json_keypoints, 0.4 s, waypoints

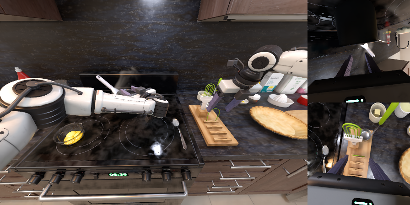R 517 -364 119, 30 -3 -95, -8 -100 0, 82. L 662 80 170, 83 53 -14, -54 84 0, 50. Base. Head -6 35. Camera 158 -9 432, 82 -8 -57, -10 -99 0
{"right": {"points": [480.6, -361.0, 233.8, 520.7, -313.3, 119.2, 512.8, -415.3, 119.7]}, "left": {"points": [561.9, 15.9, 186.7, 643.2, 109.3, 169.9, 680.9, 50.4, 170.0]}, "base": [0.0, 0.0, 0.000], "head": [-0.101, 0.610]}

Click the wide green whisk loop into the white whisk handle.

{"right": {"points": [493.6, -362.7, 190.5, 533.3, -314.6, 75.9, 526.3, -416.7, 76.4]}, "left": {"points": [562.1, 16.0, 186.8, 643.3, 109.4, 170.0, 681.0, 50.5, 170.2]}, "base": [-0.1, 0.0, 0.000]}
